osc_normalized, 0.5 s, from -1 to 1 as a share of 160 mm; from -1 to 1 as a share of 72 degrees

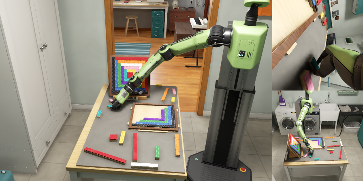R 281 -755 28, 1 -65 -76, 100 2 -1, 8, tips 15 29 125, 16 61 126, 7 44 72, -10 40 64. Base. Camera 1642 -140 946, -84 -28 -47, -32 95 0

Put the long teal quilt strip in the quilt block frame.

[0.042, 0.037, 0.199, 0.016, 0.056, 0.098, 1.00, 0.003, 0.023, -0.010, -0.001, -0.021, -0.007, 0.001, 0.002, -0.024, 0.000, 0.000, -0.020, 0.000, 0.000, 0.000]
